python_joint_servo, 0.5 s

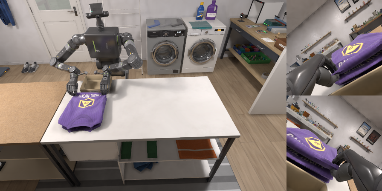R joints 23 52 -49 129 -14 -56 72, 468 -174 61, 53 12 -84, 84 8 54, 5, tips 15 40 123, 22 60 126, 4 61 126, -13 54 122, -27 56 109. L joints 86 22 -123 125 0 -101 125, 447 55 61, 54 -2 -84, -84 -8 -54, 8, tips 17 -36 124, 21 -60 125, 4 -59 125, -13 -58 122, -28 -60 109. Torso joints 266. Base. Camera 1469 477 925, -76 -6 -65, -6 100 -3
right.servo_j([0.401, 0.910, -0.858, 2.249, -0.236, -0.977, 1.255])
right.gripper.move(0.005)
right.move_thumb(0.015, 0.040, 0.123)
right.move_index(0.022, 0.060, 0.126)
right.move_middle(0.004, 0.061, 0.126)
right.move_ring(-0.013, 0.054, 0.122)
right.move_little(-0.027, 0.056, 0.109)
left.servo_j([1.501, 0.376, -2.141, 2.177, 0.004, -1.771, 2.173])
left.gripper.move(0.008)
left.move_thumb(0.017, -0.036, 0.124)
left.move_index(0.021, -0.060, 0.125)
left.move_middle(0.004, -0.059, 0.125)
left.move_ring(-0.013, -0.058, 0.122)
left.move_little(-0.028, -0.060, 0.109)
torso.move(0.266)
base.move(0.000, 0.000, 0.000)

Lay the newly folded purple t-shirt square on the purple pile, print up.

right.servo_j([0.419, 0.920, -0.857, 2.266, -0.192, -0.998, 1.237])
right.gripper.move(0.021)
right.move_thumb(0.015, 0.028, 0.125)
right.move_index(0.021, 0.065, 0.126)
right.move_middle(0.004, 0.066, 0.125)
right.move_ring(-0.013, 0.066, 0.121)
right.move_little(-0.027, 0.068, 0.109)
left.servo_j([1.523, 0.376, -2.136, 2.197, 0.040, -1.771, 2.176])
left.gripper.move(0.022)
left.move_thumb(0.014, -0.028, 0.125)
left.move_index(0.021, -0.066, 0.125)
left.move_middle(0.004, -0.066, 0.125)
left.move_ring(-0.013, -0.067, 0.122)
left.move_little(-0.028, -0.069, 0.109)
